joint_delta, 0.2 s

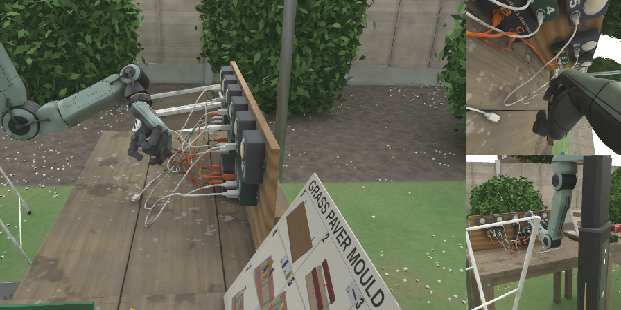R joints 29 12 105 -50 -97 9, 404 -380 133, -56 -26 -79, 40 -91 1, 15, tips 23 32 129, 23 80 131, 8 53 89, -13 48 80. Torso joints 659. Base. Camera -85 -1376 613, 58 72 -38, 79 -62 3

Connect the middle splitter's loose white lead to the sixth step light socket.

R465468487466531472501t500500500i500500500m500500500r500500500 B500500500
